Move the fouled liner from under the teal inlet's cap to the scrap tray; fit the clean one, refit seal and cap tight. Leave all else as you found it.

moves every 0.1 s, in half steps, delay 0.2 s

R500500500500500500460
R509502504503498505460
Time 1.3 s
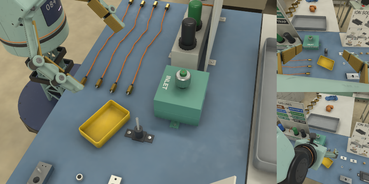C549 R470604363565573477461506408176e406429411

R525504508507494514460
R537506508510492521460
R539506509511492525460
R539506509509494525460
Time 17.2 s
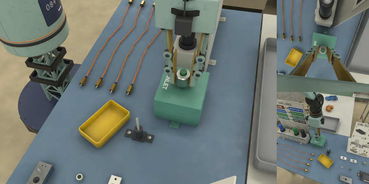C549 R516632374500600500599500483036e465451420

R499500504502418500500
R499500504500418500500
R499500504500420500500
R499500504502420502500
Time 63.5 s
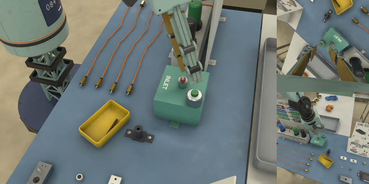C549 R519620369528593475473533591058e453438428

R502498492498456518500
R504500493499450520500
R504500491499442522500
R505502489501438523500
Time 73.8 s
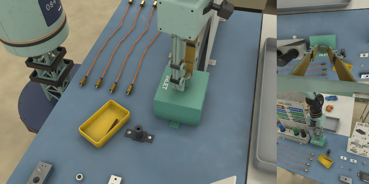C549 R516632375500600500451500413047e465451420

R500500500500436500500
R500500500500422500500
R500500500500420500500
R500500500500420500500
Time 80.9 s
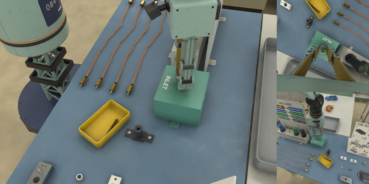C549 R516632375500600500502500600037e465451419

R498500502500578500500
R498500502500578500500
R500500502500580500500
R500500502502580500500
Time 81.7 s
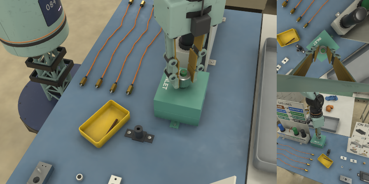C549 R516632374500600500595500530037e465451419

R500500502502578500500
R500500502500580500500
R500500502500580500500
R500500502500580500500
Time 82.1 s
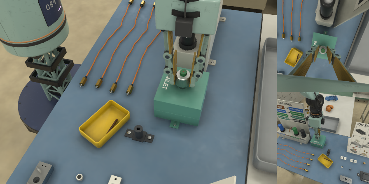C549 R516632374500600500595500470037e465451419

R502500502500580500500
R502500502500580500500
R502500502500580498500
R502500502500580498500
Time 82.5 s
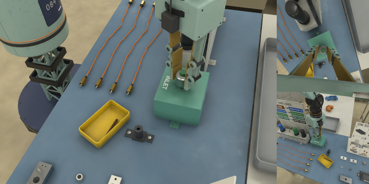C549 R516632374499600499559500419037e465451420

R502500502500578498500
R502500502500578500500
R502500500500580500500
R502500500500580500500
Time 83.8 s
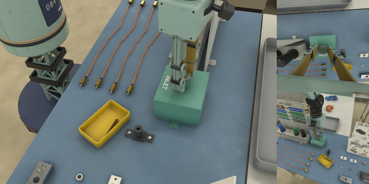C549 R516632375499600500452500412047e465451419

R500500500500422498500
R498500500500422500500
R500500500500420500500
R500500500500420500500
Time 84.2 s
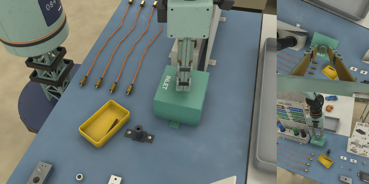C549 R516632375500600500499500400047e465451419

R500500500500422500500
R500500500500422500500
R500500500500422500500
R500500500500422500500
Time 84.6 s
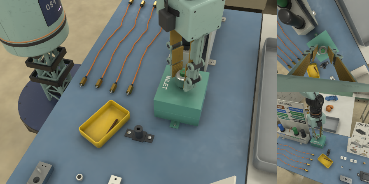C549 R516632375500600500551500414047e465451419

R500500500500422500500
R500500500500422500500
R500500500500422500500
R500500500500422500500
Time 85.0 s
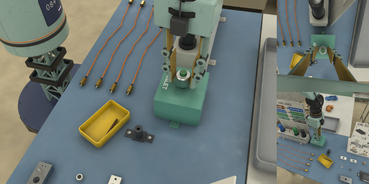C549 R516632375500600500594500466047e465451419

R500500500500422500500
R500500500500434500500
R500500500500466500500
hold
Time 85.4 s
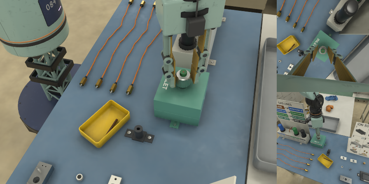C549 R516632375500600500597500526047e465451419

hold
R500500500500500500460
R500500500500500500460
R500500500500502500460
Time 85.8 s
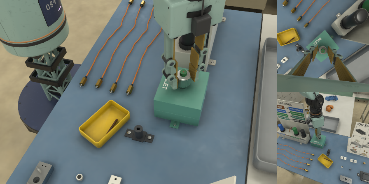C549 R516632375500600500591500540047e465451419

R500500500500500500460
R500500500500500500490
R500500500500500500490
R500500500500512500490
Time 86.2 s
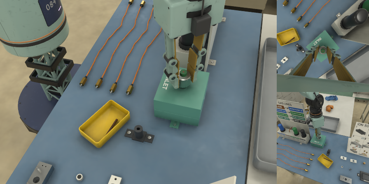C549 R516632375500600500591500541037e465451419

R500500500500544500500
R500500500500570500500
R500500500500580500500
R500500500500580500500
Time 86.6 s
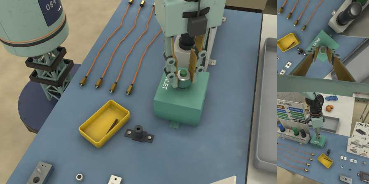C549 R516632375500600500598500518037e465451419

R500500500500578500500
R500500500500578500500
R500500500500580500500
R500500500500580500500
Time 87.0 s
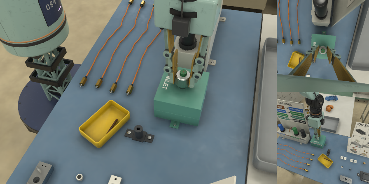C549 R516632375500600500591500458037e465451419

R500500500500578500500
R500500500500580500500
R500500502500580500500
R500500500500582500500
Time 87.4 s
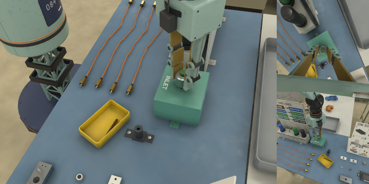C549 R516632375500600500550500414037e465451419

R500500500503580503500
R498500500507582504500
R500500502500584500500
R500500502498572498500
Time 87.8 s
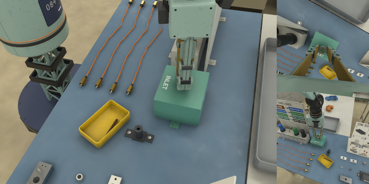C549 R516632374499600501492501400038e465451420

R498500502506540501500
R500500502500516500500
hold
hold
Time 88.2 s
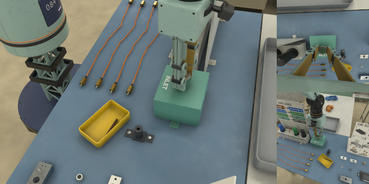C549 R516633375500600500453500412037e465451419

R500500502500502500524
hold
hold
hold
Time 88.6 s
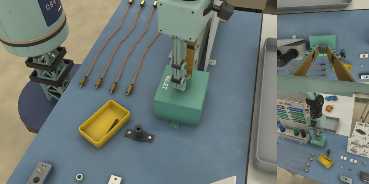C549 R516633375500600500452500412042e465451419

hold
hold
R500494498
R500476500
R500452500
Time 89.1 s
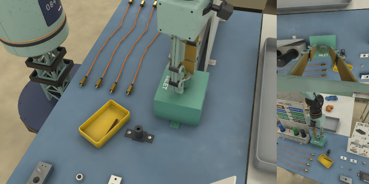C549 R516632375500600500452500412062e465451419

R498430502
R495422505498498498500
R485430513490496490500
R477448521482496481500
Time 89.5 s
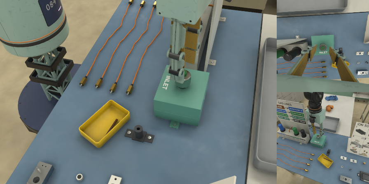C549 R516620375501600499452500412062e461445423

R474464525475494474500
R474474523472492471500
R472478522472492471500
R472478524473494473500
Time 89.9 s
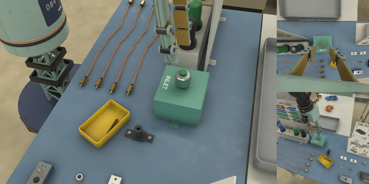C549 R511610379517597484455494411062e448431434

R472480524475494476500
R474480525476494478500
R479482520483496484500
R484488515490498491500
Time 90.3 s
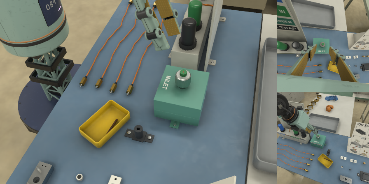C549 R505605385538586467458484411062e439424442

R492496506495498497500
hold
hold
hold
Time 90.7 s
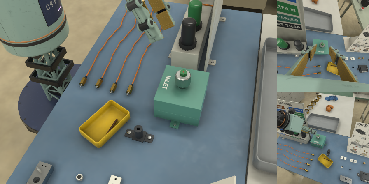C549 R502603387544580461458480411062e437422444

hold
hold
hold
hold
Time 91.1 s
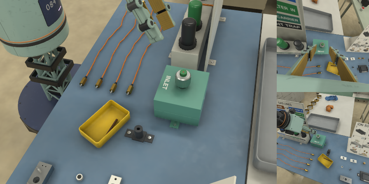C549 R502603387544581461458480411062e437422444

hold
hold
hold
hold
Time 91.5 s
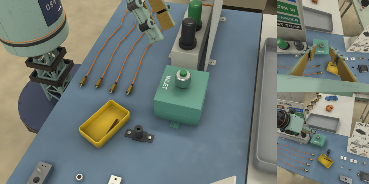C549 R502603387544581461458480411062e437422444

hold
hold
hold
hold
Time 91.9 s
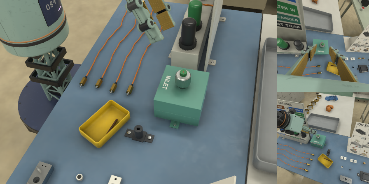C549 R502603387544581461458480411062e437422444

done
